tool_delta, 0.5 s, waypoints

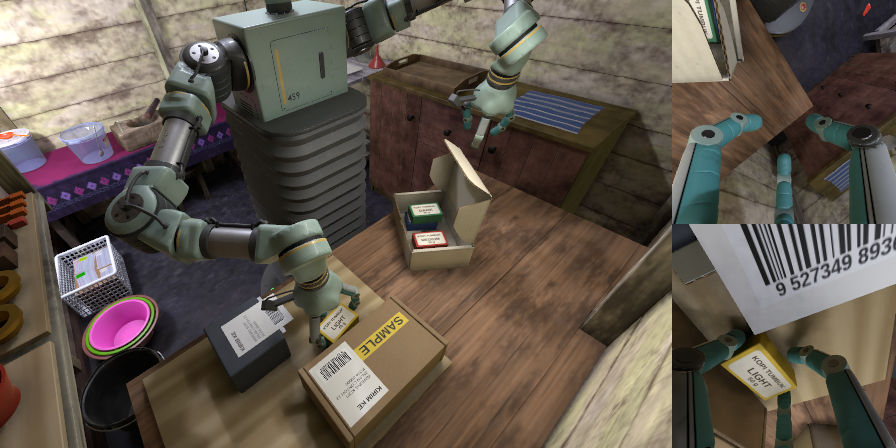R -56 584 348, 8 99 10, 19 -11 98, 67, tips 0 -57 146, 11 6 147, -47 28 146. L 338 400 740, 4 95 31, -55 -24 80, 57, tips 0 37 147, 31 -18 146, -32 -18 146. Base. Camera 1435, -4 68 73, 100 6 0

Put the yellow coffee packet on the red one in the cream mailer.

R500500501501500499492t500504500i493496498m503498500 L499500500500501500501t500501499i500500500m500500501 B500500500
